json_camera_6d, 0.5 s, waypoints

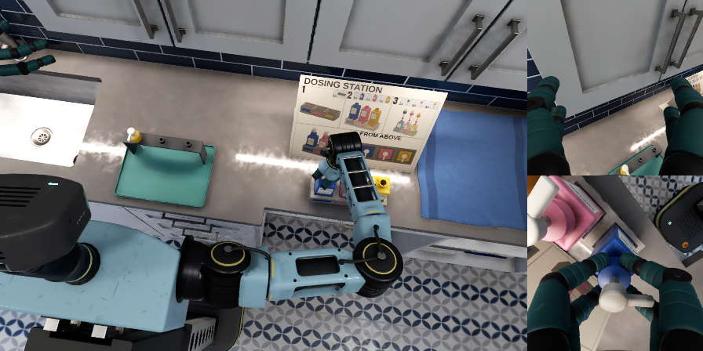R 192 2 1109, 0 32 95, -77 60 -21, 10, tips 19 -13 129, 19 13 130, -19 11 129, -19 -13 130. L -465 -269 724, 59 -65 47, 79 58 -20, 112, tips 19 66 131, 19 -66 131, -19 -66 131, -19 66 131. Base. Camera 1201, 0 -32 -95
{"right": {"position": [0.192, 0.002, 1.109], "rotation": [0.633, 0.733, -0.249, -0.774, 0.598, -0.208], "gripper": 0.010, "thumb": [0.019, -0.013, 0.129], "index": [0.019, 0.013, 0.130], "middle": [-0.019, 0.011, 0.129], "ring": [-0.019, -0.013, 0.130]}, "left": {"position": [-0.465, -0.269, 0.724], "rotation": [0.145, -0.494, -0.857, 0.791, 0.578, -0.199], "gripper": 0.112, "thumb": [0.019, 0.066, 0.131], "index": [0.019, -0.066, 0.131], "middle": [-0.019, -0.066, 0.131], "ring": [-0.019, 0.066, 0.131]}, "base": [0.000, 0.000, 0.000]}

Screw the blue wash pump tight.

{"right": {"position": [0.193, 0.002, 1.110], "rotation": [-0.469, 0.837, -0.282, -0.883, -0.446, 0.148], "gripper": 0.000, "thumb": [0.018, -0.003, 0.125], "index": [0.019, -0.005, 0.121], "middle": [-0.019, -0.003, 0.122], "ring": [-0.019, 0.004, 0.122]}, "left": {"position": [-0.465, -0.269, 0.723], "rotation": [0.146, -0.493, -0.858, 0.791, 0.578, -0.197], "gripper": 0.112, "thumb": [0.019, 0.066, 0.131], "index": [0.019, -0.066, 0.131], "middle": [-0.019, -0.066, 0.131], "ring": [-0.019, 0.066, 0.131]}, "base": [0.000, 0.000, -0.001]}
